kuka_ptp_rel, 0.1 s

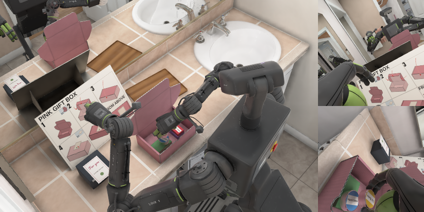R joints 62 27 -79 128 34 -76 17, 386 27 96, 39 -11 -91, 32 95 2, 32, tips 15 22 124, 23 71 126, 6 69 125, -10 43 56, -22 42 51. L joints 54 43 -16 124 42 -92 38, 521 240 341, 46 -15 -87, -88 1 -47, 50, tips 15 -15 124, 23 -79 125, 6 -79 125, -10 -40 66, -21 -39 60. Torso joints 405. Base. Camera -195 682 1356, 42 -47 -77, -79 -61 -6

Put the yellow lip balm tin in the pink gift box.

R: PTP_REL {A1 0.01, A2 -0.08, A3 -0.01, A4 -0.07, A5 0.00, A6 -0.03, A7 -0.01}
R: GRIP(17.5)
R: SET_thumb({thumb_x -0.5, thumb_y -3.3, thumb_z 1.0})
R: SET_index({index_x 0.4, index_y 2.2, index_z -0.1})
R: SET_middle({middle_x 0.2, middle_y 1.5, middle_z 0.5})
L: PTP_REL {A1 -0.07, A2 0.05, A3 0.07, A4 -0.04, A5 0.05, A6 0.08, A7 -0.05}
L: GRIP(49.9)
